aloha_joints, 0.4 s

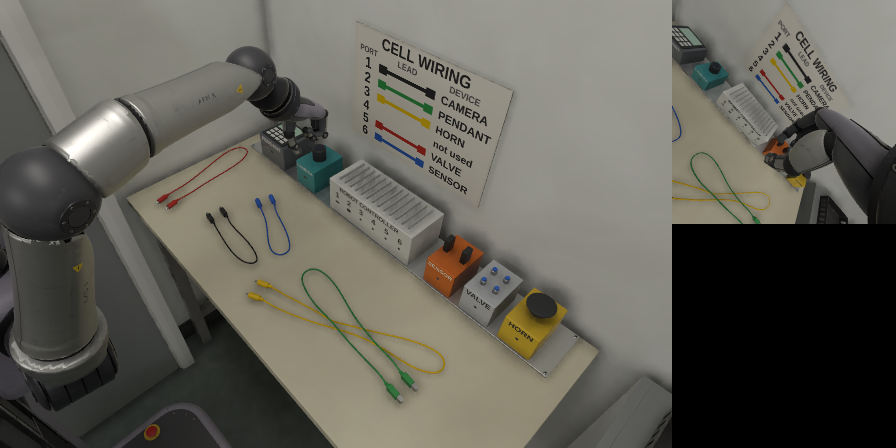R joints 168 8 14 88 -22 -47 19, 537 -114 423, 0 0 -100, 100 0 0, 11, tips 13 23 104, 13 56 105, 5 36 62, -8 33 55. Torso joints 769. Base. Camera 127 -616 905, 48 50 -72, 72 -70 -1
[2.939, 0.136, 0.246, 1.533, -0.376, -0.822, 0.329, 0.14, 0.013, 0.023, 0.104, 0.013, 0.056, 0.105, 0.005, 0.036, 0.062, -0.008, 0.033, 0.055, 0.769, 0.000, 0.000, 0.000]

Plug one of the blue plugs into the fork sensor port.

[2.938, 0.136, 0.247, 1.532, -0.376, -0.823, 0.329, 0.14, 0.013, 0.022, 0.104, 0.013, 0.057, 0.105, 0.005, 0.036, 0.063, -0.009, 0.033, 0.056, 0.769, 0.004, -0.006, 0.209]
